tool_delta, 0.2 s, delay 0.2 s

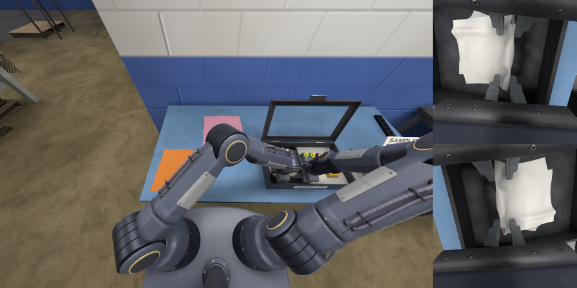R 405 702 309, -16 96 21, 2 -21 98, 18. L 314 702 311, 15 97 20, -2 21 -98, 18. Base. Head 0 54. Camera 744, 0 81 58, 100 0 0

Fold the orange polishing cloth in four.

R500498498500500500499 L500503498500500500500 B500500500 E499500
